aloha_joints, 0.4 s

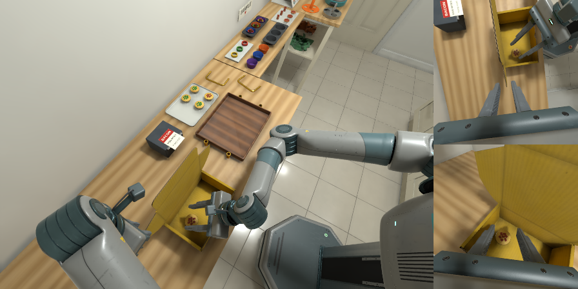R joints 64 8 -71 100 -153 91 64, 697 93 82, 64 16 -75, 23 -97 0, 59. L joints 92 17 -66 47 -100 107 -72, 788 193 233, -2 -10 -99, -98 20 0, 30. Torso joints 699. Base. Camera 595 195 810, 14 -49 -86, -94 -34 4
[1.604, 0.305, -1.147, 0.829, -1.749, 1.871, -1.261, 0.24, 1.120, 0.138, -1.238, 1.743, -2.665, 1.585, 1.115, 0.46, 0.699, 0.000, 0.000, 0.000]

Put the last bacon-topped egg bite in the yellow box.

[1.604, 0.305, -1.147, 0.830, -1.749, 1.870, -1.260, 0.24, 1.173, 0.332, -1.231, 2.001, -2.555, 1.682, 1.195, 0.49, 0.699, 0.000, 0.000, 0.000]
